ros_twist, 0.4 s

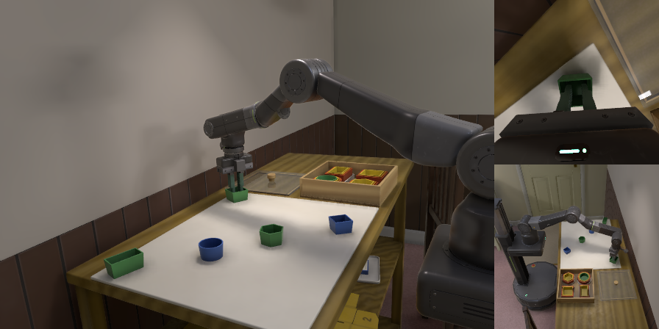R 781 -203 856, 0 0 -100, -46 -89 0, 18. Base. Camera 70 786 1243, 54 -81 -24, -84 -54 -6

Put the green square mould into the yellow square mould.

twist: {linear: {x: 0.000, y: -0.001, z: -0.003}, angular: {x: 0.00, y: 0.00, z: 0.00}}
gripper: {position: 0.030}
cmd_vel: {linear: {x: 0.000, y: 0.000}, angular: {z: 0.000}}
